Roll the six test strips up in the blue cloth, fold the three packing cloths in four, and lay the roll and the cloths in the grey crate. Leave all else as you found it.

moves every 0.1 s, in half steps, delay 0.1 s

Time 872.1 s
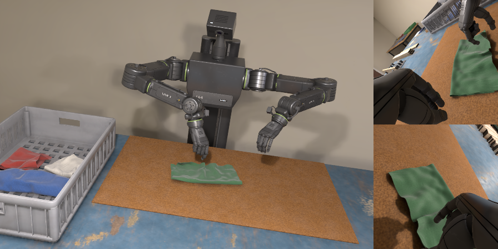C524 R531683594490598517559520422028t513511605i513567605m506536562r492534555l482533550e454623637 L591667588492599493570511571005t513470605i517453606m503452605r490452603l477450592e664621659

R508498486496460492500
R507498483495460494500
R509498484495460494500
R509498484495460494500
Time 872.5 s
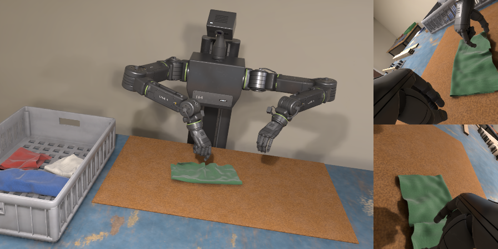C524 R532683591491599513577515438028t513511605i513567605m506536562r492534555l482533550e454625637 L591667588492599493570511571005t513470605i517453606m503452605r490452603l477450592e664621659

R509496484496460492500
R509498484496460492500
R508498486496460492500
R508498486495460494500
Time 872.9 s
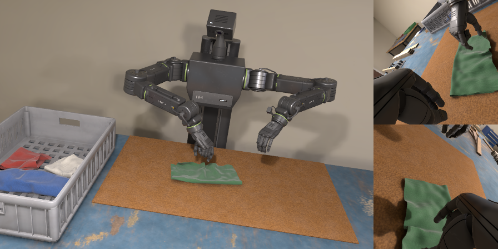C524 R534683587492599508590510458028t513511605i513567605m506536562r492534555l482533550e456629636 L591667588492599493570511571005t513470605i517453606m503452605r490452603l477450592e664621659

R508498486495460494500
R509498484495460494500
R509498484496460492500e531518488
R508498486496462492500
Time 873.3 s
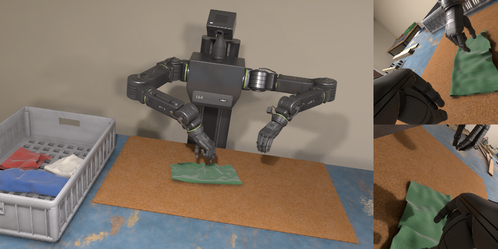C524 R536683584495600504598506480028t513511605i513567605m506536562r492534555l482533550e459634634 L591667588492599493570511571005t513470605i517453606m503452605r490452603l477450592e664621659

R506500487495466494500
R505498489495470494500
R504498491496476495500
R502498494498480496500
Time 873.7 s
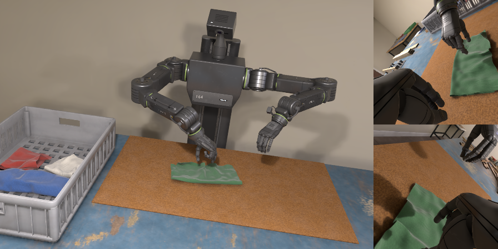C524 R537683581498600501600502501028t513511605i513567605m506536562r492534555l482533550e464636632 L591667588492599493570511571005t513470605i517453606m503452605r490452603l477450592e664621659

R501498496498486499500
hold
hold
hold
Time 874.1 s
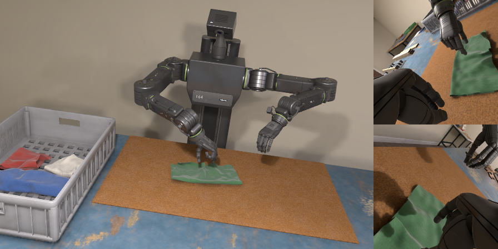C524 R538683580500600500599500511028t513511605i513567605m506536562r492534555l482533550e467637631 L591667588492599493570511571005t513470605i517453606m503452605r490452603l477450592e664621659

hold
hold
R496500502
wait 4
Rt500495500i500507500m499501504r500500501
